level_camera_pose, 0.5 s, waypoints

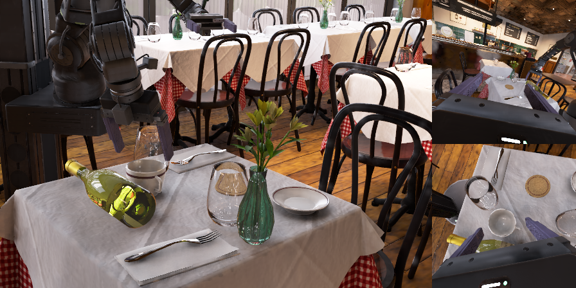R -146 389 1086, 15 93 35, 93 -1 -38, 110. L 5 202 1705, 30 7 -95, -95 1 -30, 110. Camera 1261, 1 32 95, 100 -3 0
R463597522515593535593499462110 L501551676530507405405501470110

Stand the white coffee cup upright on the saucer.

R463600522510592537596500473110
